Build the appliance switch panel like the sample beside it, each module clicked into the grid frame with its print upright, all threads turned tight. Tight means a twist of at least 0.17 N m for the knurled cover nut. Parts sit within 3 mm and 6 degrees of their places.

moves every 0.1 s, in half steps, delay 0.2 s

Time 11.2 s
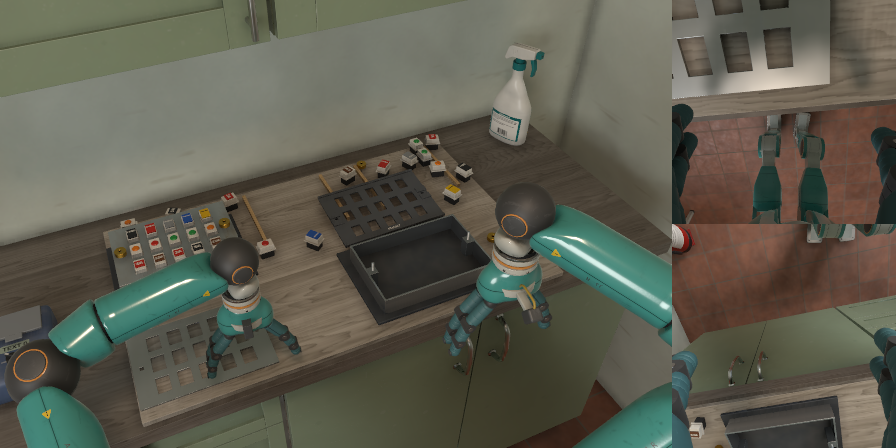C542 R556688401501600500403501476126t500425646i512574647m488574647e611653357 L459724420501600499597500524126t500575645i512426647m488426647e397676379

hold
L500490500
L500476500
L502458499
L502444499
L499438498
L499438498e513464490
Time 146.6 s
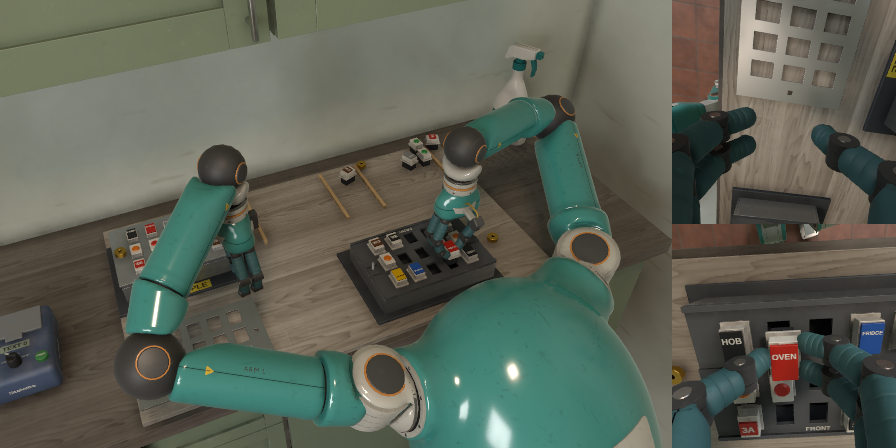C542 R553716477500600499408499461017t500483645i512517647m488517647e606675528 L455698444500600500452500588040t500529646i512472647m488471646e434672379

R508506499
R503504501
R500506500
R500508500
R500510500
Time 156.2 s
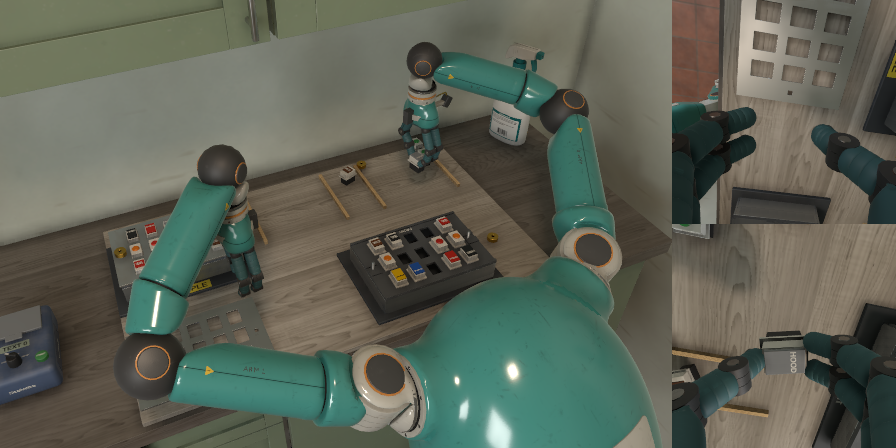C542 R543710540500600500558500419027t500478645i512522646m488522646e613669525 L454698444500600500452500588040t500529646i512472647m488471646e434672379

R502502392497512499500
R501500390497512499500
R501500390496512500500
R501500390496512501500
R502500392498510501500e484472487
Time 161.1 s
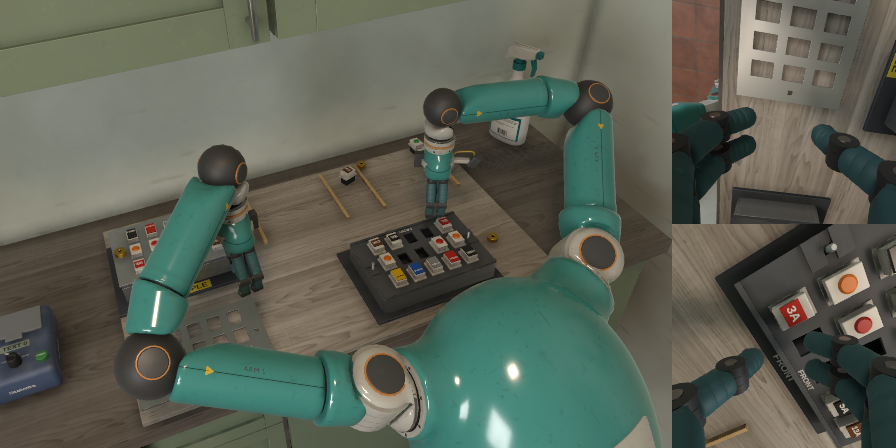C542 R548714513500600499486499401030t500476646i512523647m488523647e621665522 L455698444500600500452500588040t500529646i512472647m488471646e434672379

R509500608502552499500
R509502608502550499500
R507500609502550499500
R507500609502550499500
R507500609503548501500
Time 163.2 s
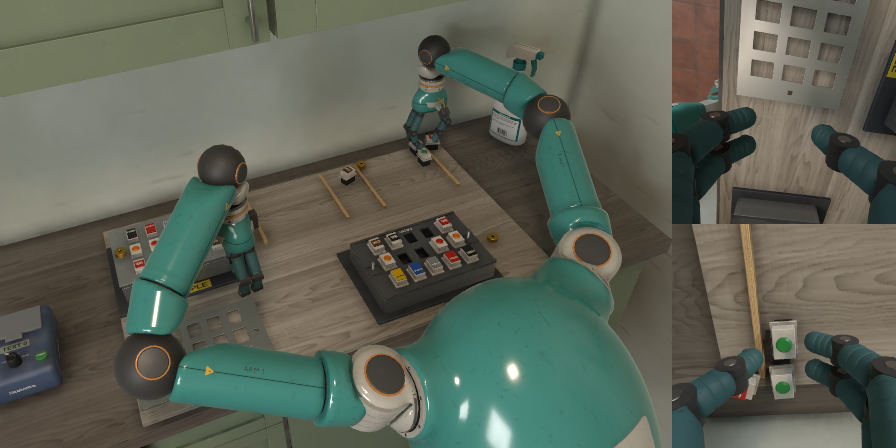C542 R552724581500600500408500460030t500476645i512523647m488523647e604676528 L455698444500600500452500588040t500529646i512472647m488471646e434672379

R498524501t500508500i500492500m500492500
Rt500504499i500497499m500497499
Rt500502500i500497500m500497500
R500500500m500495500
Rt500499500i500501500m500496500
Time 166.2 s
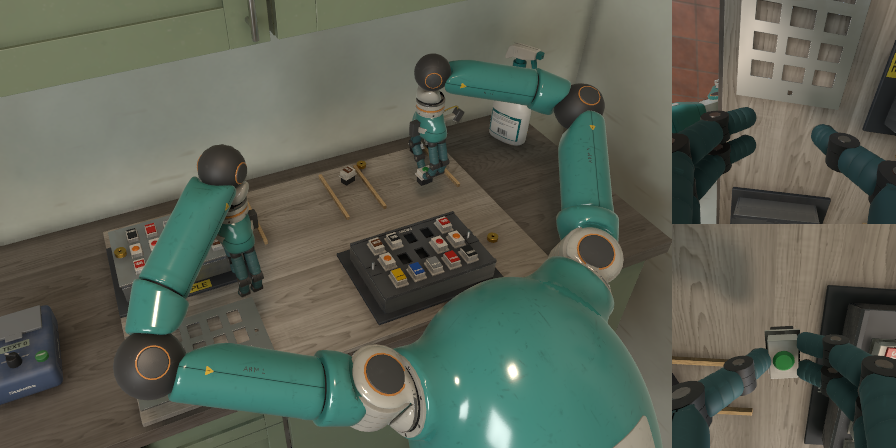C542 R545710529501600501562500422017t500482645i512517646m488516646e617667523 L455698444500600500452500588040t500529646i512472647m488471646e434672379

R488500412497416499500e484492498
R488500410497418499500
R487498404497418499500
R488502401497420499500
R489512409498430501500
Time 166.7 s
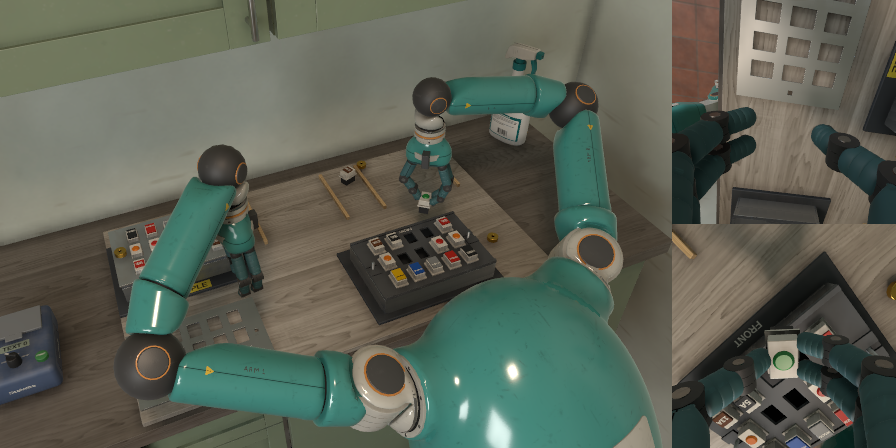C542 R543710507502600501598498481017t500482645i512517646m488516646e613665523 L455698444500600500452500588040t500529646i512472647m488471646e434672379

R490524422496442501500i500490496e463500500
R494532453497466499500e475502502
R497534482
R499522498
R501508502498500501500
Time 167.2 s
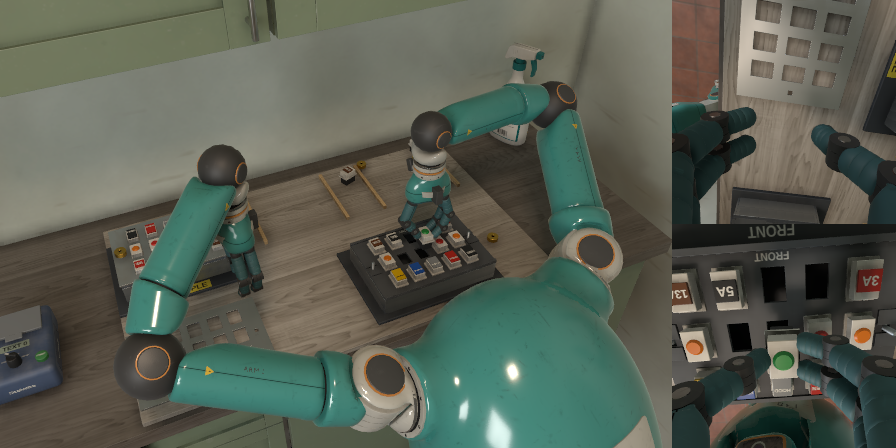C542 R541715485503600501592497539017t500482645i512516646m488516646e603665524 L455698444500600500452500588040t500529646i512472647m488471646e434672379

R500500500
hold
hold
hold
R498498501502498499500
R496498500504498499500
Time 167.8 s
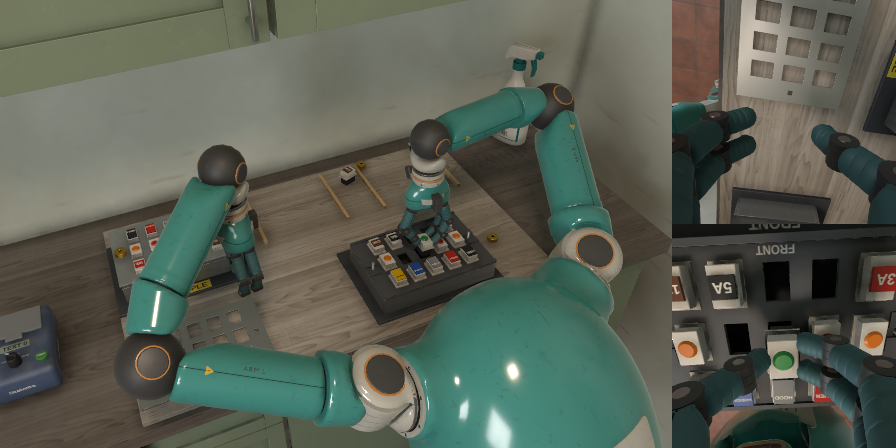C542 R541717485502600500592498539017t500482645i512516646m488516646e603666524 L455698444500600500452500588040t500529646i512472647m488471646e434672379

R496500500504498499500
R498504501
R500506500
R500508500
R500510500
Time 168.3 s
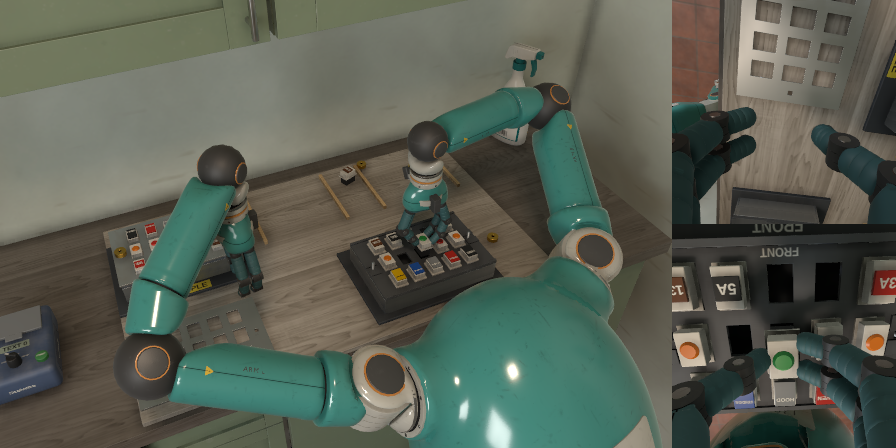C542 R540717485503600502591496541017t500482645i512516646m488516646e601666524 L454698444500600500452500588040t500529646i512472647m488471646e434672379

R500510500
R500506500
hold
R500500500
hold
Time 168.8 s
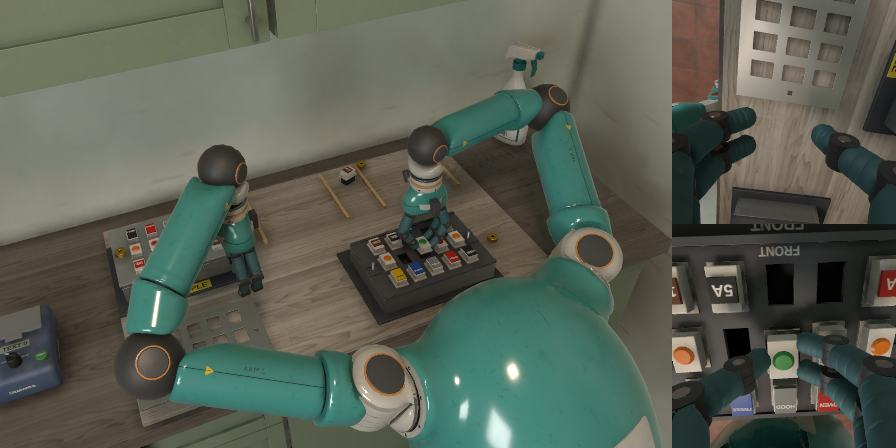C542 R540719485503600502591496541017t500482645i512516646m488516646e601667524 L455698444500600500452500588040t500529646i512472647m488471646e434672379

R500502500t500514495i500488496m500488496
R500508500t500522490i500482492m500482492
R500514500t500523489i500481492m500481492
R500518500t500523489
R500520500t500518493i500485495m500486495
R500510500t500506498i500495498m500495498
R500502500t500499500i500501500m500501500
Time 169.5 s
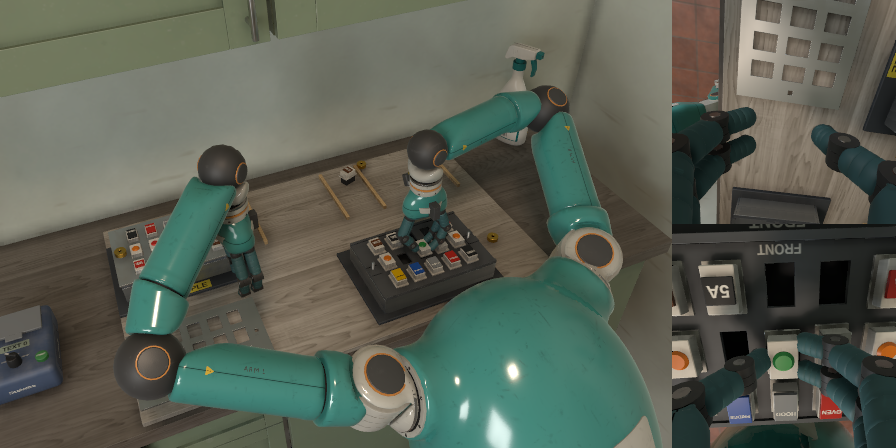C542 R540722485503600502591497541016t500483645i512516646m488516646e601668525 L455698444500600500452500588040t500529646i512472647m488471646e434672379

R500494500t500498500i500502500m500502500
R500486500t500499500i500500499m500500499
R490476496500500504500t500499500i500501500m500501500
R479472491497500508500t500494500i500506500m500507500
R469482487t500489500i500512501m500513501
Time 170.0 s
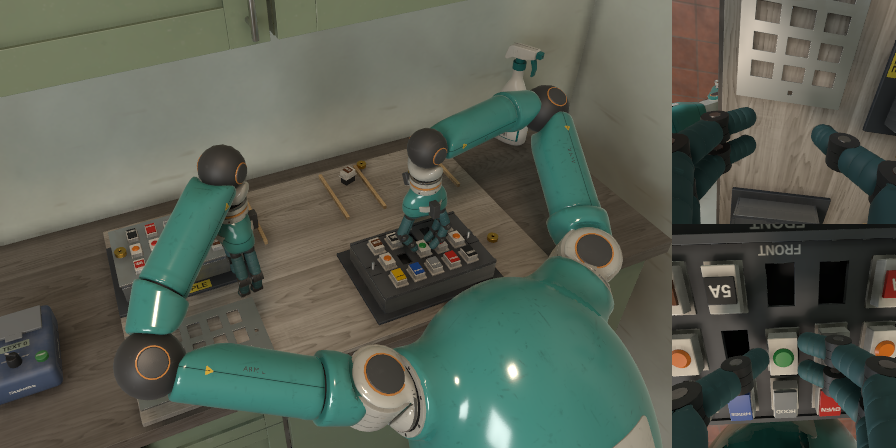C542 R540720485503600502591497541020t500480645i512518646m488517646e601667524 L454698444500600500452500588040t500529646i512472647m488471646e434672379

R465498484t500490500
R477510490i500508500
R495518498t500497500i500504500e496502500
R505526502e505504502
R509534505
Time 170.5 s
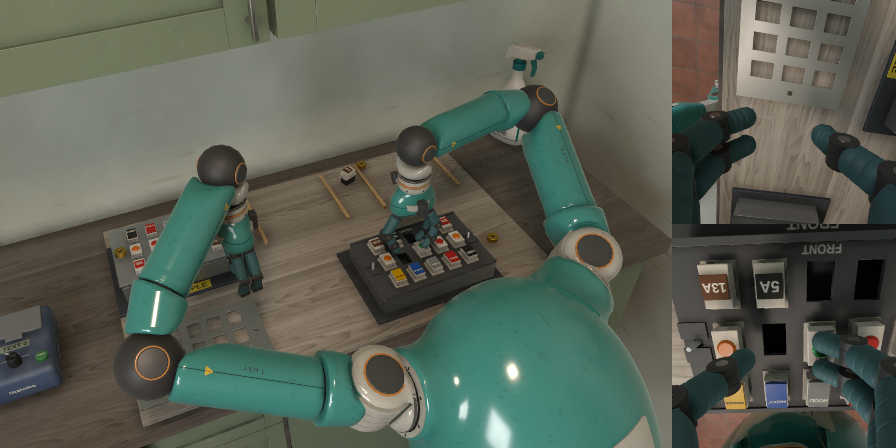C542 R533718482500600500591500541042t500470645i512529646m488529646e595666523 L454698444500600500452500588040t500529646i512472647m488471646e434672379

R507532506m500504501
Ri500505502
R498508501i500507503m500507503
R495492498i500508504m500509504
R496478500i500508503m500509503
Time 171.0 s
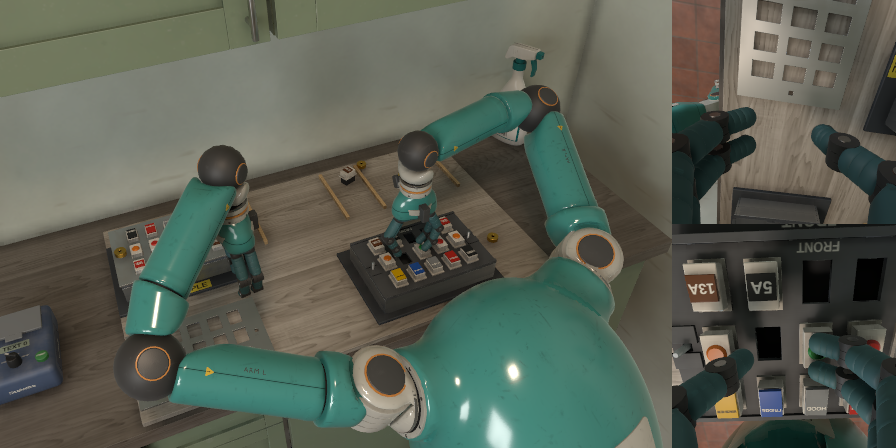C542 R534720482501600501591499541041t500469645i512527645m488527645e595666523 L455699443500600500452500588040t500529646i512472647m488471646e434672379

R500466500i500504501
R502454499i500499499m500499499
R502446499i500497499m500497499
R499454498m500496499
R500468500
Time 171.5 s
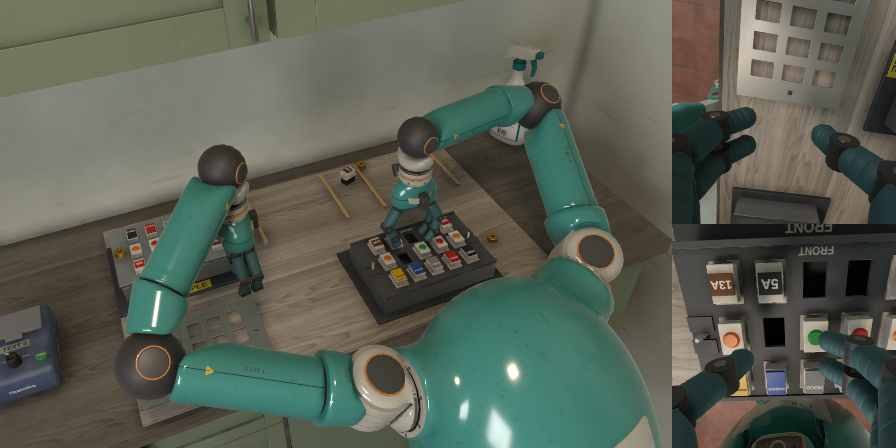C542 R533710482500600500591500541047t500469645i512532647m488533647e596663522 L455698444500600500452500588040t500529646i512472647m488471646e434672379

R500484500
hold
hold
R500500500 B500500501
B500500509
B500500524
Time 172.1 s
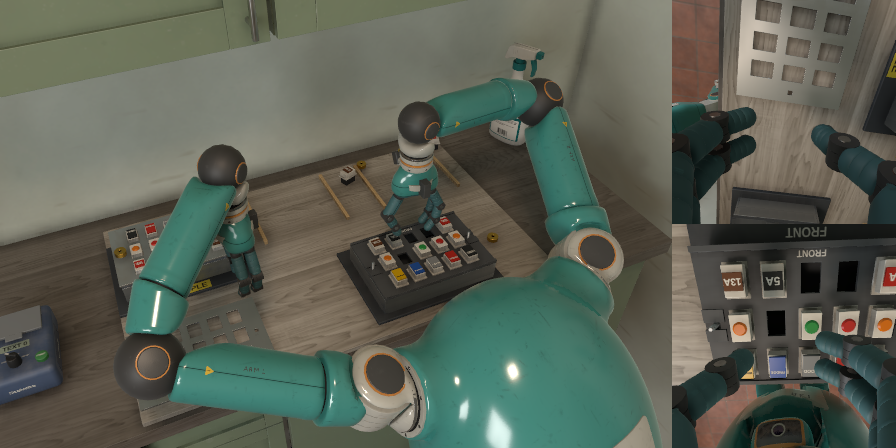C542 R533706482500600500591500541045t500469645i512531647m488531647e595661521 L454698444500600500452500588040t500529646i512472647m488471646e434672379

B499499541
B499498555
B499498563
B499498565
B499498562
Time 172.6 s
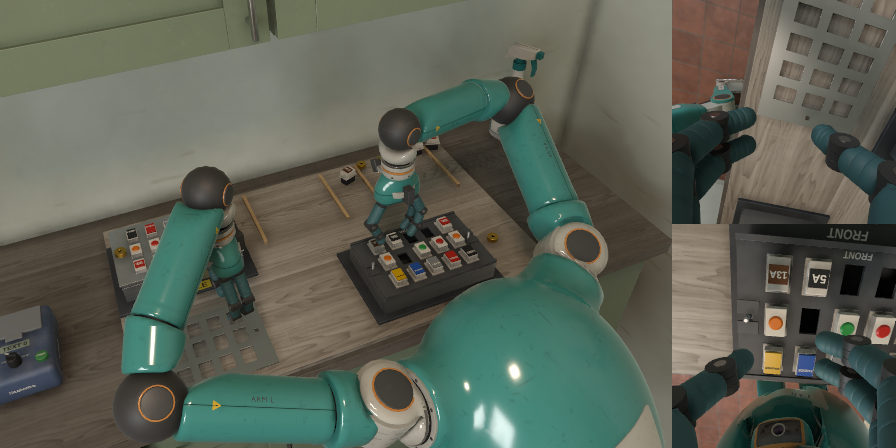C542 R523706476500600500585500553045t500469645i512531647m488531647e582661523 L450698427500600500441500580040t500529646i512472647m488471646e438672364

B499499554
B499499541
B499499525
hold
hold
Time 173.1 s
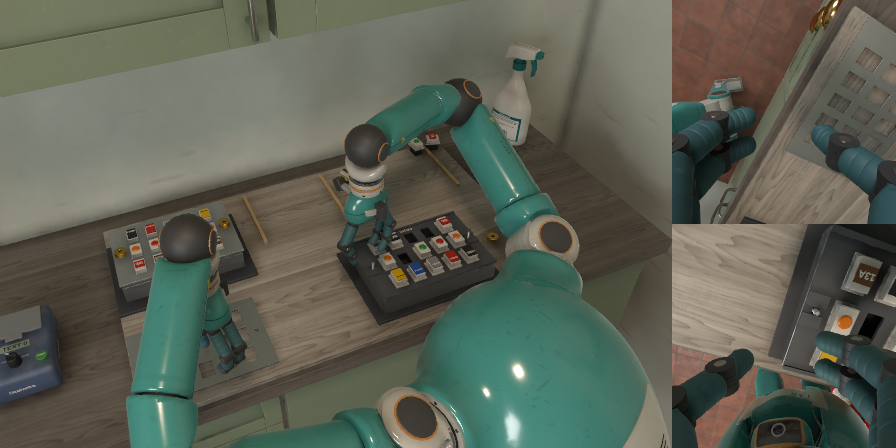C542 R510706465500600500573500569045t500469645i512531647m488531647e557661523 L448698403500600500426500567040t500529646i512472647m488471646e450672337

hold
hold
hold
R499500520
R498502544
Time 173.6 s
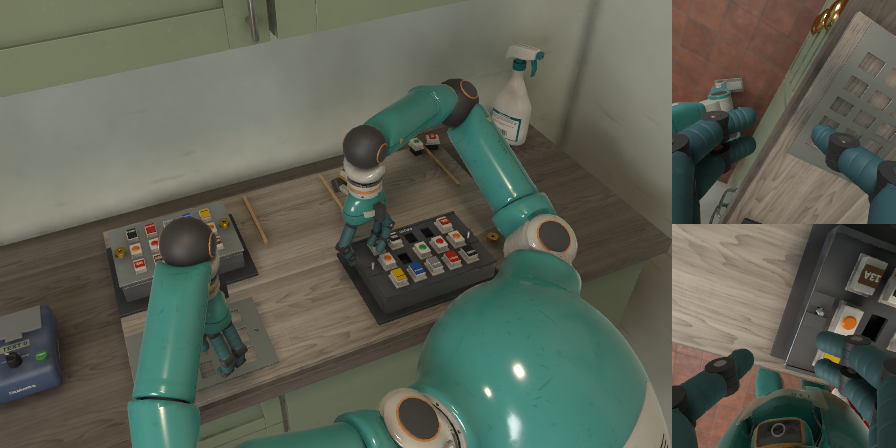C542 R510706465500600500572500569045t500469645i512531647m488531647e555661522 L449698402500600500425500567040t500529646i512472647m488471646e451672335

R495502569t500506499i500495499m500495499
R496502586t500502500i500497500m500498500
R495504599t500508499i500493499m500493499
R495504605t500499500i500500501m500501500
R495502605t500498501i500501500m500501500e543518521
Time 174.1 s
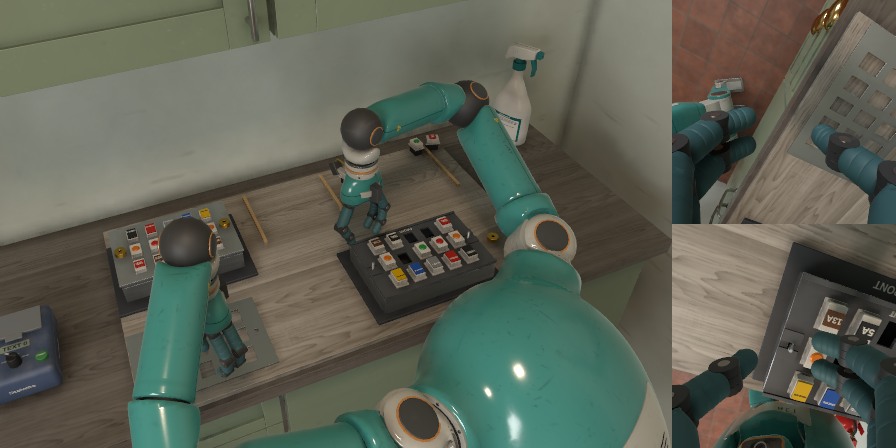C542 R508706481500600500572500569039t500472645i512528646m488528646e562665528 L449698402500600500425500567040t500529646i512472647m488471646e451672335

R494502604e537516517
R494504604e529516514
R493504606502502499500e524516512
R494504604e516512509
R494504604
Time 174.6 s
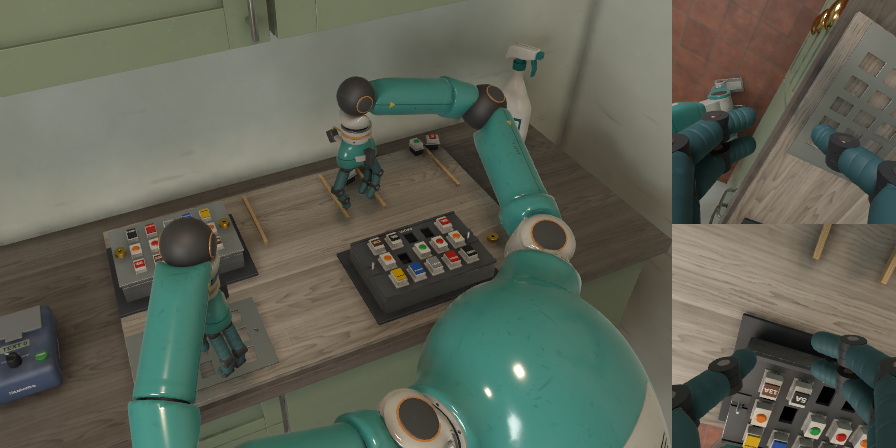C542 R506707513500600500572500569040t500471646i512528646m488528646e574672535 L449698402500600500425500567040t500529646i512472647m488471646e451672335

R494502604
R494504604e503504501
R494504604e497494497
R494502604e488498496
R493504602e474502495
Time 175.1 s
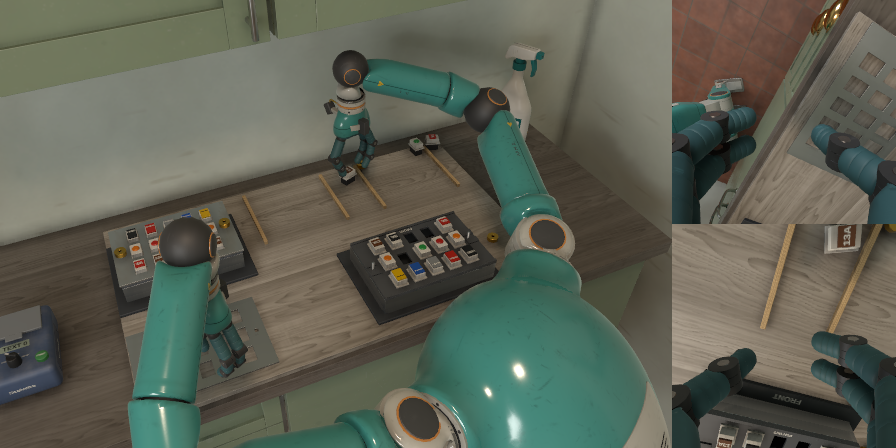C542 R504708542500600500573500569040t500471646i512528646m488528646e575674536 L449698402500600500425500567040t500529646i512472647m488471646e451672335

R494512597500500500500
R494532576
R496556549
R496556523
R499542507503502501500
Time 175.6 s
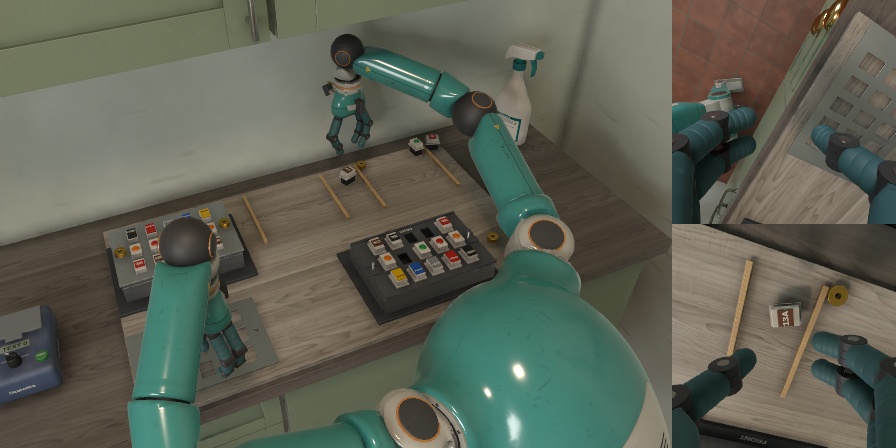C542 R503715564500600499573500569040t500471646i512528646m488528646e569677535 L448698402500600500425500567040t500529646i512472647m488471646e451672335

R499522498
hold
hold
R500500500
R500504500
R497522497500496500500
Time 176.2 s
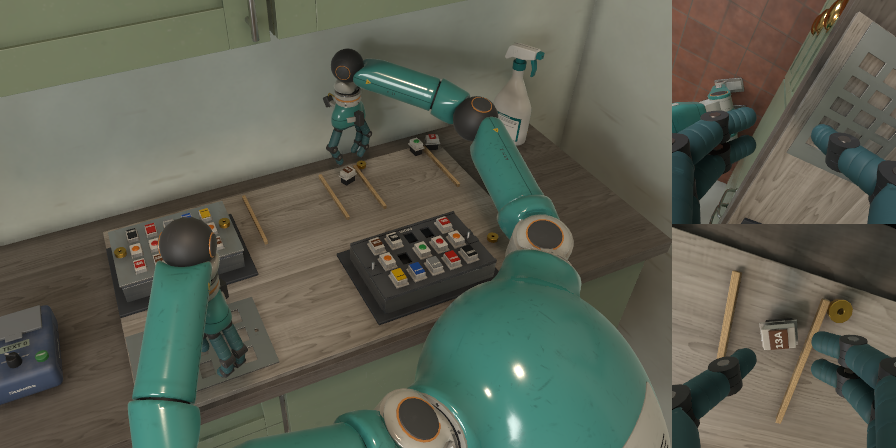C542 R503721565500600500573500568040t500471646i512528646m488528646e570680537 L449698402500600500425500567040t500529646i512472647m488471646e451672335

R494540496499494498500
R495546498
R495542498500498500500t500505500i500496500m500496500
R497524499t500511500i500489500m500489500
R500508500t500504499i500497500m500497500
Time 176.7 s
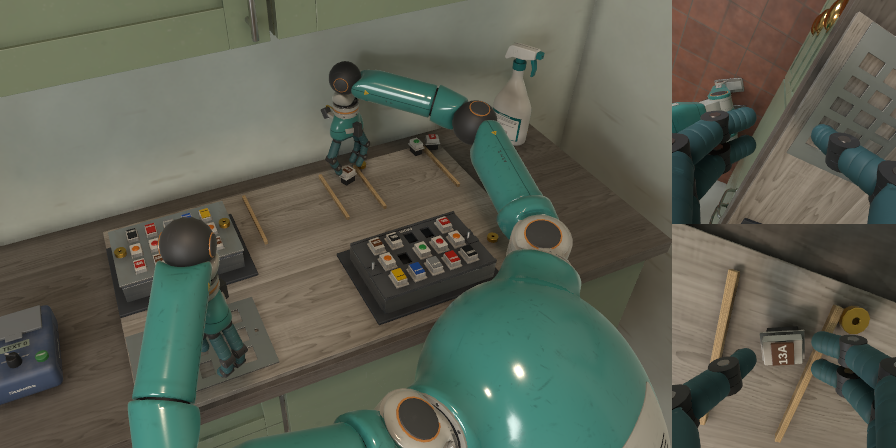C542 R502730564500600500571500570039t500471646i512528646m488528646e570684538 L448698402500600500425500567040t500529646i512472647m488471646e451672335

Rt500503500i500498500m500498500
Rt500504498i500498499m500498499
Rt500510497i500493498m500493498
Rt500514495i500490497m500489497
Ri500489497m500489497
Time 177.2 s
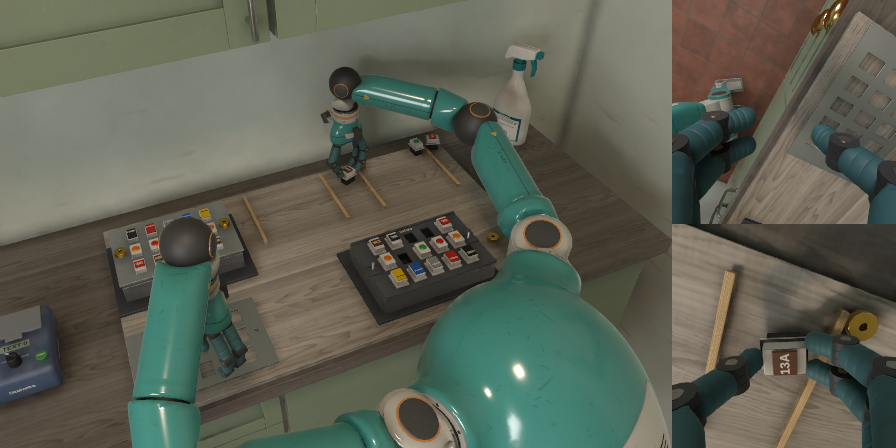C542 R502731564500600500571500570029t500477645i512523646m488523646e571684538 L449698402500600500425500567040t500529646i512472647m488471646e451672335

hold
Rt500512496
R500496500
R500480500
R499458498
R501432497500496500500
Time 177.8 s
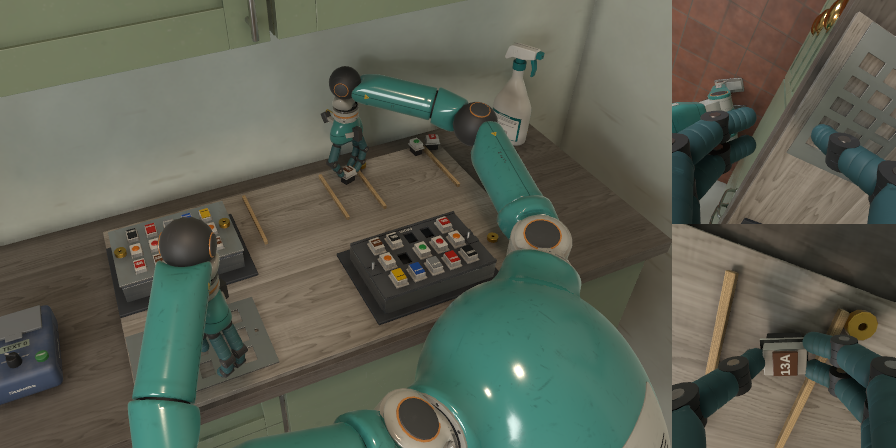C542 R502730564500600500571500570026t500478645i512522646m488522646e570683538 L449698402500600500425500567040t500529646i512472647m488471646e451672335

R506418493500488500500
R520424470500478500500
R536442445500468500500
R550468426500460500500e568482507
R555490417499456498500e574490507
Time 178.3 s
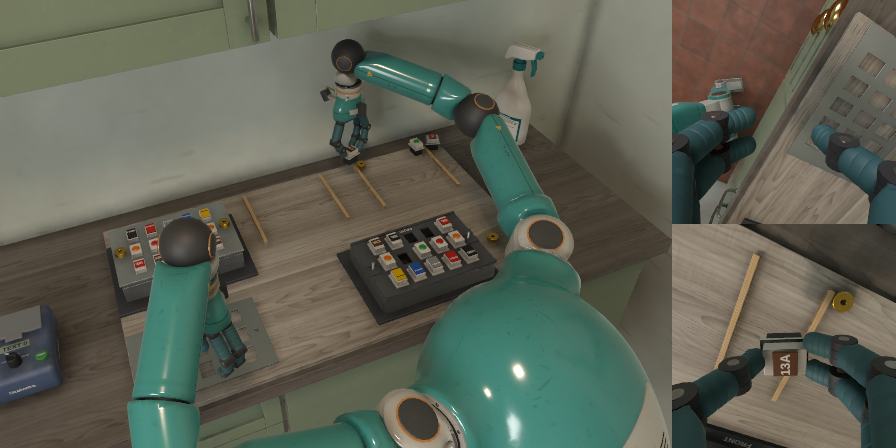C542 R506711558500600501559500581026t500478645i512522646m488522646e574676536 L448698402500600500425500567040t500529646i512472647m488471646e451672335

R557500412499452498500
R557502412499450498500
R557502412499450498500
R557502412499450498500
R557500412497450499500
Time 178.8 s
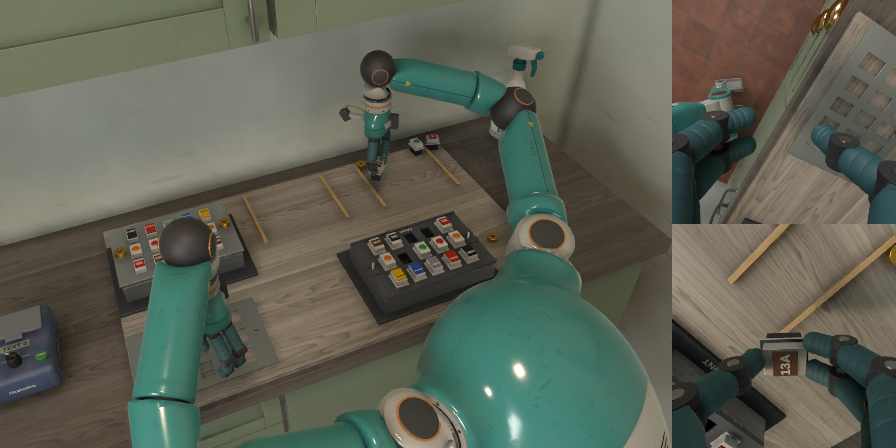C542 R520710537500600502523498597026t500478645i512522646m488522646e589675537 L449698402500600500425500567040t500529646i512472647m488471646e451672335

R557500410497452499500
R557500410498454501500e541492490
R556502413498458501500e537492490
R552512419499464498500e529496493
R544522433499472498500
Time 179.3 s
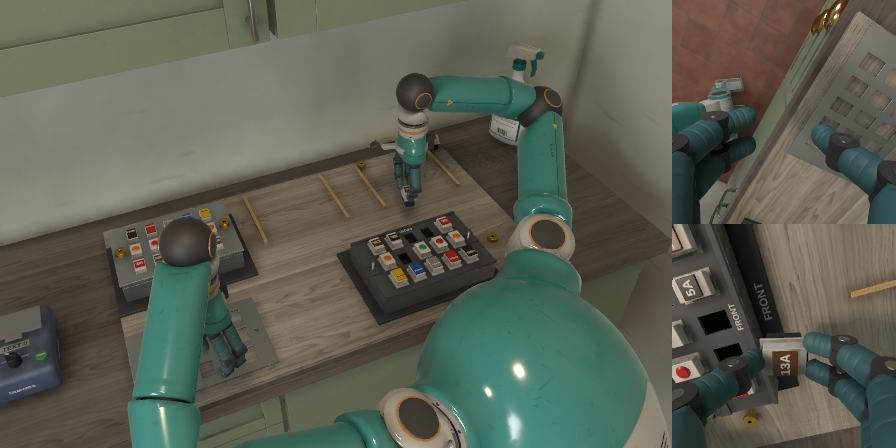C542 R538710511499600502475498597026t500478645i512522646m488522646e604674535 L449698402500600500425500567040t500529646i512472647m488471646e451672335

R526530457497482499500
R510532483
R502522495
hold
hold
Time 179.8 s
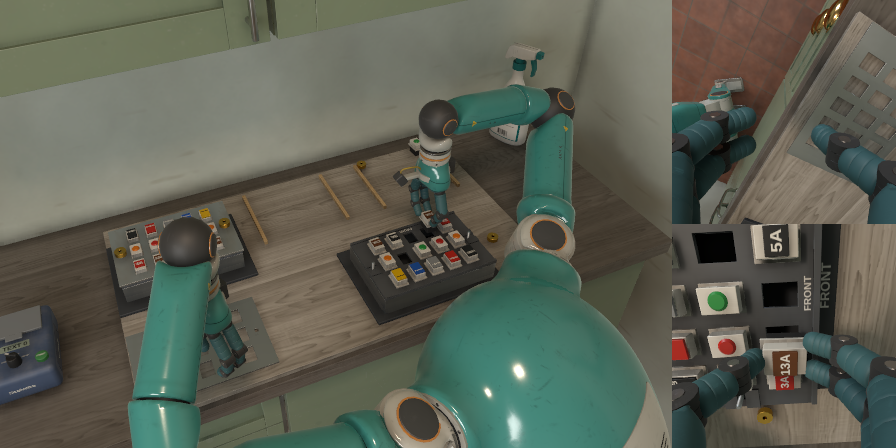C542 R544717501500600502461498592026t500478645i512522646m488522646e608675535 L449698402500600500425500567040t500529646i512472647m488471646e451672335

hold
R498504501502496499500
R497506499504494500500
R499508498
R499508498
R500510500
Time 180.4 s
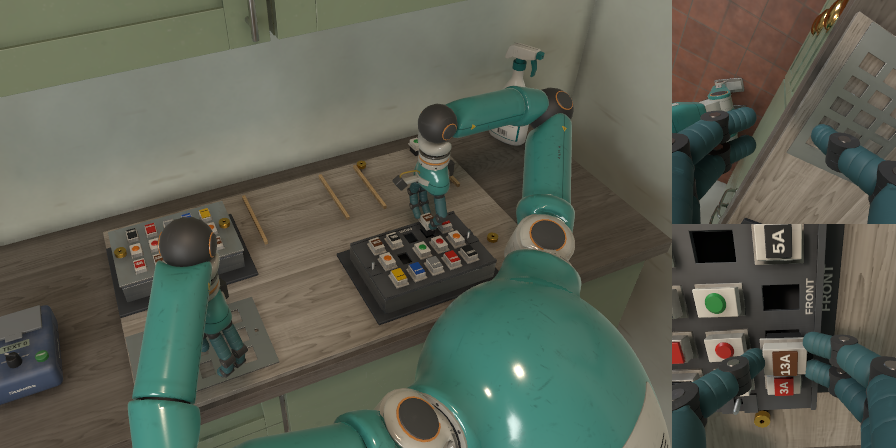C542 R544718500500600503459497591026t500478645i512522646m488522646e607675535 L449698402500600500425500567040t500529646i512472647m488471646e451672335

R500510500
R500506500
hold
hold
R500508500t500519493i500485495m500484494
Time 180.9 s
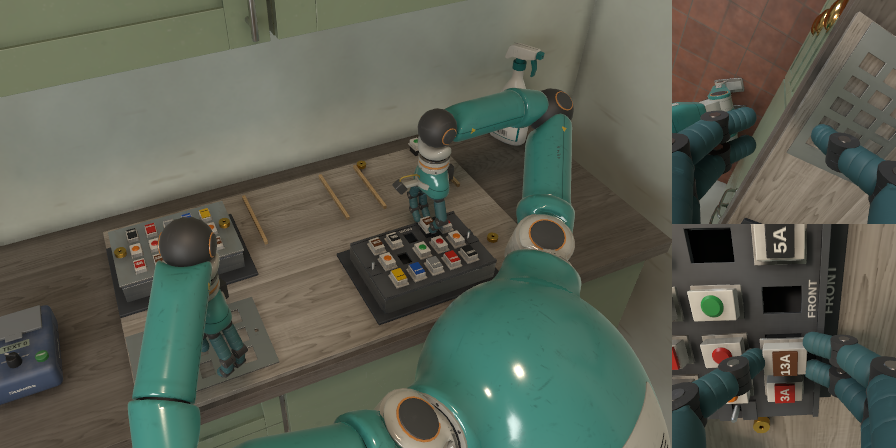C542 R544720500500600503459497591026t500478645i512522646m488522646e608675535 L449698402500600500425500567040t500529646i512472647m488471646e451672335

R500516500t500524490i500481493m500480492
R500520500m500480493
R500522500t500518493i500486495m500485495
R500510500t500506498i500495499m500495499
R501502502t500499500i500501500m500501500
R501494502t500498500i500502500m500502500
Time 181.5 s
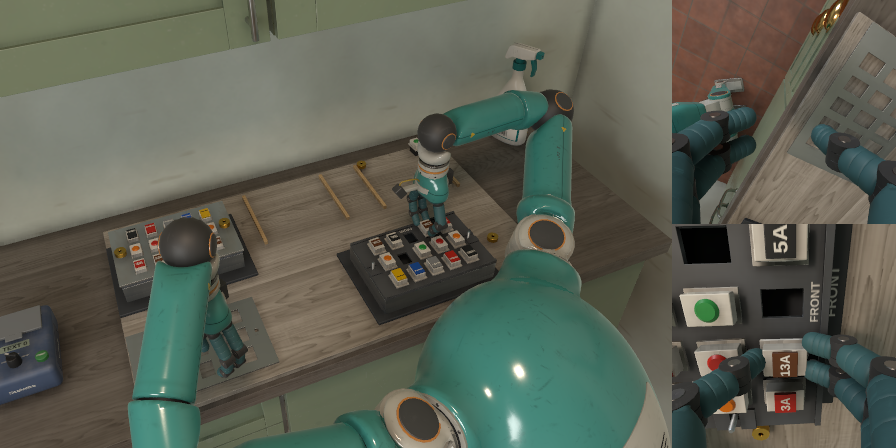C542 R544722500499600503459497591025t500479645i512521646m488521646e608676535 L449698402500600500425500567040t500529646i512472647m488471646e451672335

R502486499i500501500m500501500
R507476491496500500500t500499500i500501500m500501500
R512472482493500499500t500494500i500506500m500506500
R515482472t500493500
R514498466i500506500
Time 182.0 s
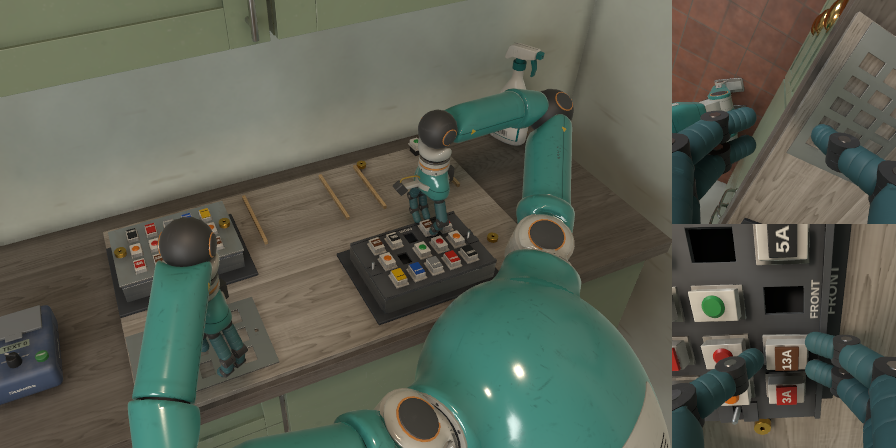C542 R544719500500600502459498591030t500476645i512523646m488524646e608676535 L449698402500600500425500567040t500529646i512472647m488471646e451672335

R510510477t500497500
R503518492m500502501
R498526505
R497536508i500502501
R497534508i500504502m500505502
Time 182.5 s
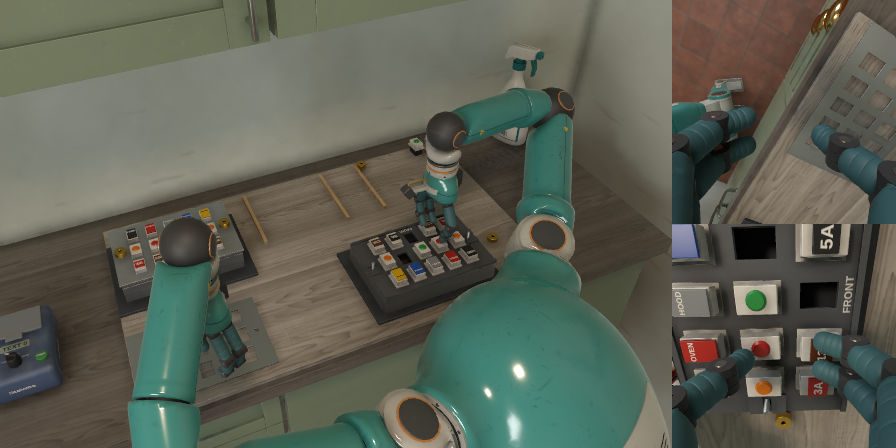C542 R547719494500600501459499591041t500469645i512528645m488527645e608675535 L449698402500600500425500567040t500529646i512472647m488471646e451672335

R498524505t500500501i500505503m500506503
R500512500t500500501m500507504
R503496497i500507504m500508504
R501480504497502499500i500507503m500509503e507492497
R501470519497508499500t500501500i500501501m500502501
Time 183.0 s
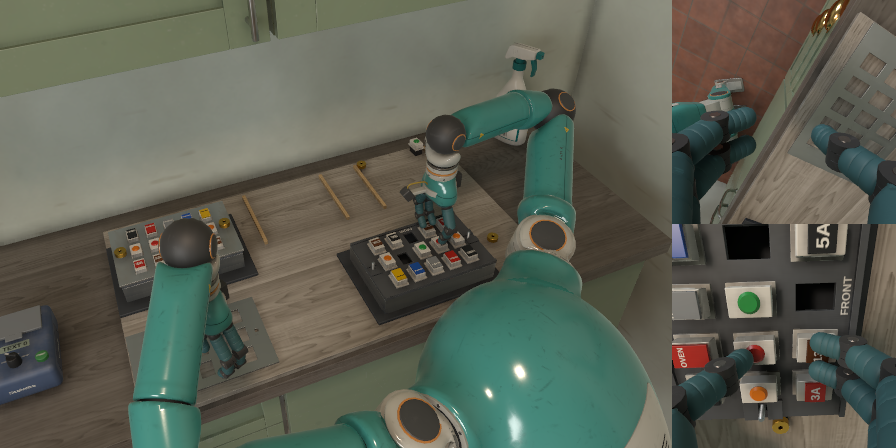C542 R547720494500600501459499591042t500469646i512528646m488527646e608675535 L449699402500600500425500567040t500529646i512472647m488471646e451672335

R502474549497528499500t500505499i500494498m500493498
R502486579498552501500t500502500i500496499m500495499
R502496596500568500500
R502500601502576499500
R500500597502580499500
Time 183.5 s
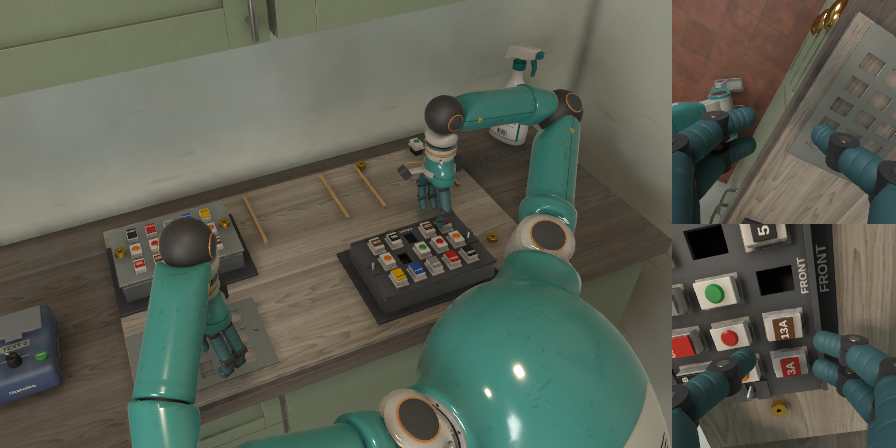C542 R547714507500600499486501599040t500471645i512529647m488528647e615677533 L449698402500600500425500567040t500529646i512472647m488471646e451672335

R501500592500582500500
R502502590500582500500
R501502588502584499500
R499500584502584499500
R499500582502582499500
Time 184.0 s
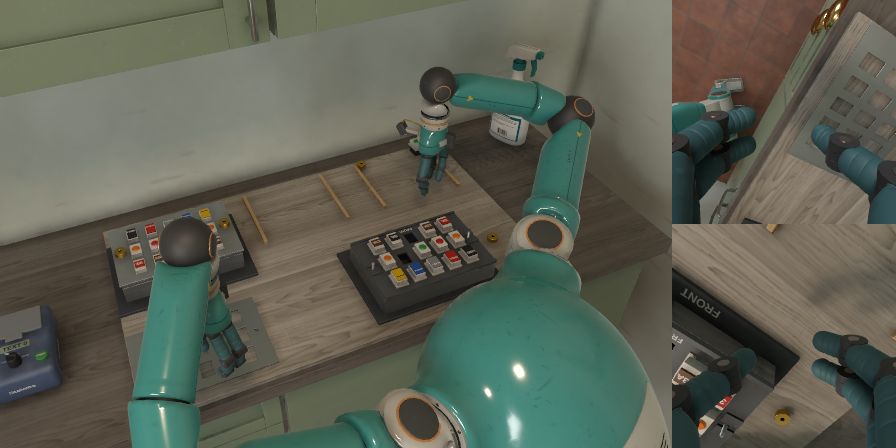C542 R547715533500600499559501581041t500470646i512529647m488529647e618679533 L449698402500600500425500567040t500529646i512472647m488471646e451672335

R500500582502580499500
R500500582502582499500e484496504
R501500584502582499500
R501500584503582501500
R500502586500582500500
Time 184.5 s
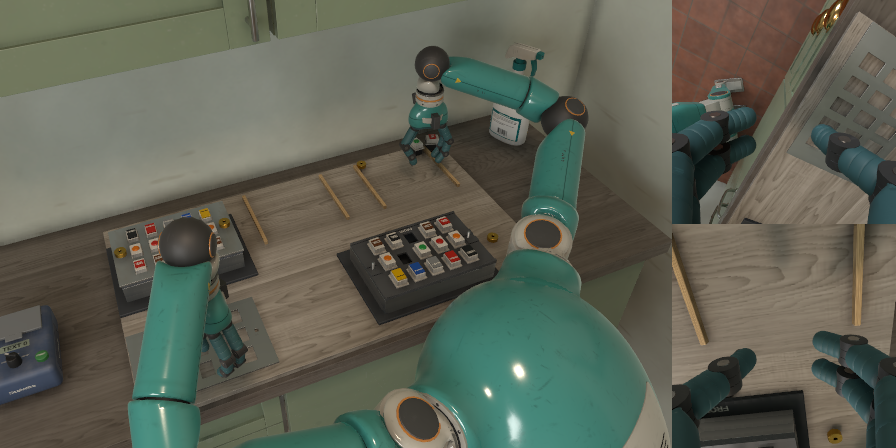C542 R547714556500600499599500515041t500470646i512529647m488529647e614679534 L449698402500600500425500567040t500529646i512472647m488471646e451672335

R499500589500582500500
R501500592502582499500
R501502594502578499500
R501512588502572499500
R500522575502562499500
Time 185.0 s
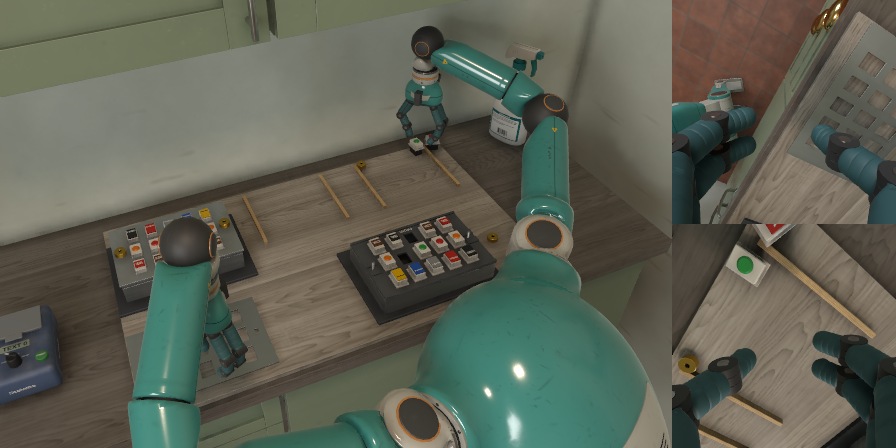C542 R547714580500600499581500442041t500470646i512529647m488529647e602679538 L449698402500600500425500567040t500529646i512472647m488471646e451672335

R500530548502544499500
R499532520502526499500
R500520504502512499500
hold
hold
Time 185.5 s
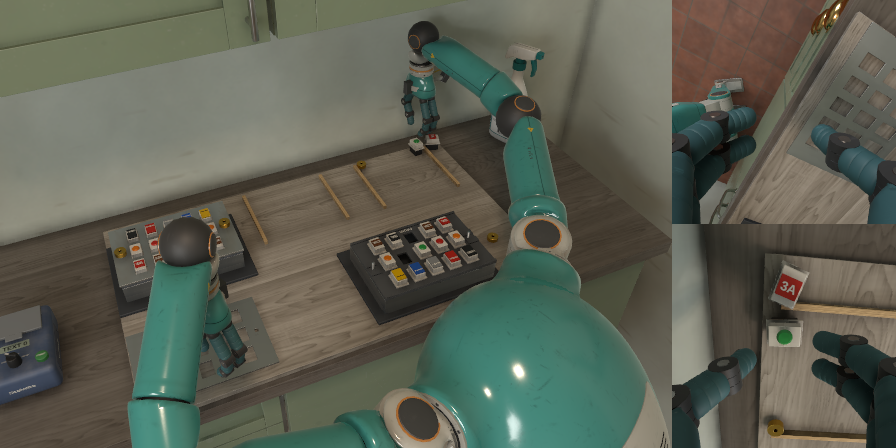C542 R547721594500600500549500413041t500470646i512529647m488529647e594682539 L449698402500600500425500567040t500529646i512472647m488471646e451672335

R497522499500504500500
R499544498501510502500
R500548500501508502500e520508501
R500540500500504500500
R500524500
